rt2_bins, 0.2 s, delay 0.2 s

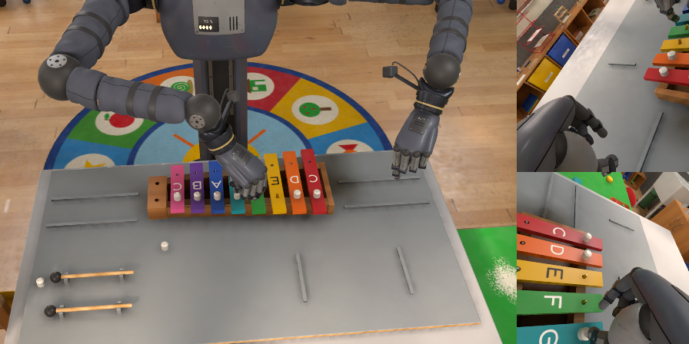R 528 41 94, -5 -8 -100, 48 87 -9, 14, tips 15 27 124, 15 68 125, 6 44 73, -10 40 65, -21 40 59. L 522 376 139, 0 0 -100, -84 55 0, 14, tips 15 -27 124, 15 -68 126, 6 -43 74, -10 -40 66, -22 -39 59. Camera 1476 -10 1104, -70 6 -71, 7 100 1

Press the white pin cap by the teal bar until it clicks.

0 128 127 121 128 128 128 218 128 128 128 128 128 128 128 128 128 128 128 128 128 128 128 128 128 128 128 128 128 218 128 128 128 128 128 128 128 128 128 128 128 128 128 128 128
